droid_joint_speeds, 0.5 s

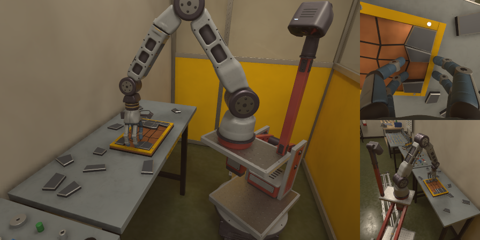R joints 41 28 120 12 33 -96, 668 -281 46, 6 9 -99, 70 71 11, 57, tips 19 -38 147, 18 35 146, -18 34 147, -18 -34 147. Torso joints 361. Base. Camera 1051 476 546, -59 -68 -43, -76 65 2

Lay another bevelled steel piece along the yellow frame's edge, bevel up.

[-0.29, 0.22, -0.56, -0.20, 0.36, -0.44, 0.57, 0.000, -0.001, 0.001, 0.000, 0.009, 0.000, 0.000, 0.010, 0.000, 0.000, -0.008, 0.000, 0.000, 0.000, 0.000, 0.000]
